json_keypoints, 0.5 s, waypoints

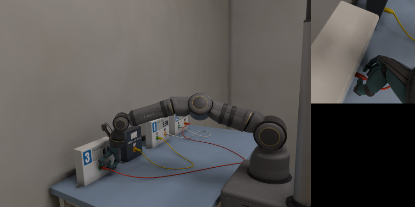R 648 254 47, 41 64 -65, -10 -67 -73, 14, tips 14 21 91, 14 58 92, 6 37 62. Base. Camera -90 924 489, 56 -81 -18, -83 -56 -5
{"arm": {"points": [598.5, 176.5, 124.1, 649.8, 265.0, 59.0, 646.4, 242.4, 34.3], "thumb": [14.1, 21.2, 90.6], "index": [14.2, 58.0, 91.8], "middle": [5.5, 36.9, 61.7]}, "base": [0.0, 0.0, 0.000]}

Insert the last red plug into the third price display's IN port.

{"arm": {"points": [556.7, 195.8, 152.3, 623.0, 265.5, 78.7, 622.2, 238.0, 59.5], "thumb": [13.7, 21.2, 90.3], "index": [14.2, 58.4, 91.3], "middle": [5.5, 37.0, 61.7]}}
